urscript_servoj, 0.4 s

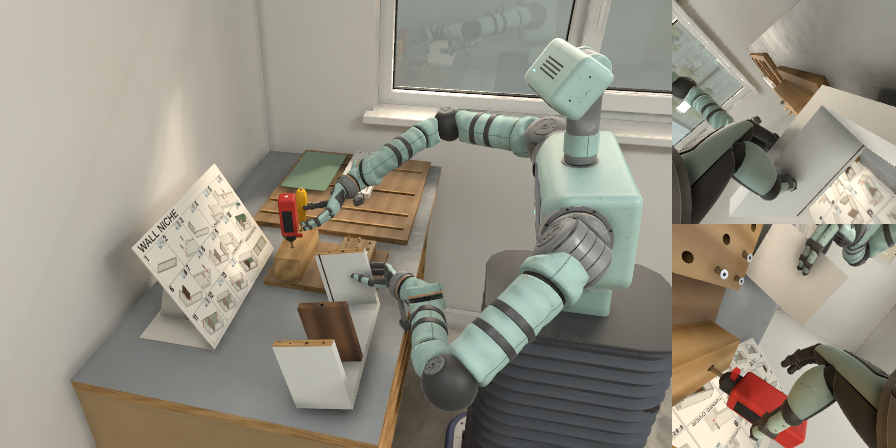R joints 76 54 -77 91 102 -3 -95, 642 -63 187, 91 25 -34, -27 96 -1, 75, tips 13 -5 105, 20 83 105, 6 83 105. L joints 46 52 -72 124 -24 -49 22, 481 60 118, 99 -2 -15, 2 100 0, 11, tips 4 -23 103, 20 -47 105, 6 -47 106. Torso joints 242. Base. Camera 254 1094 912, 22 -82 -52, -97 -25 -2
servoj([1.3340, 0.9436, -1.3459, 1.5857, 1.7772, -0.0575, -1.6563]) # right
rq_move(18) # right
set_thumb([0.013, -0.005, 0.105]) # right
set_index([0.020, 0.083, 0.105]) # right
set_middle([0.006, 0.083, 0.105]) # right
servoj([0.8063, 0.9130, -1.2613, 2.1682, -0.4169, -0.8619, 0.3819]) # left
rq_move(219) # left
set_thumb([0.004, -0.023, 0.103]) # left
set_index([0.020, -0.047, 0.105]) # left
set_middle([0.006, -0.047, 0.106]) # left
set_torso([0.242])
set_base([0.000, 0.000, 0.0000])

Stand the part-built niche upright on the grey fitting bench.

servoj([1.3321, 0.9426, -1.3443, 1.5850, 1.7770, -0.0586, -1.6576]) # right
set_index([0.020, 0.084, 0.105]) # right
set_middle([0.005, 0.083, 0.105]) # right
servoj([0.6760, 0.8908, -1.2766, 2.1449, -0.7838, -0.8499, 0.4622]) # left
rq_move(255) # left
set_thumb([0.011, -0.065, 0.079]) # left
set_index([0.016, -0.027, 0.095]) # left
set_middle([0.004, -0.026, 0.092]) # left
set_base([0.000, 0.000, 0.0001])
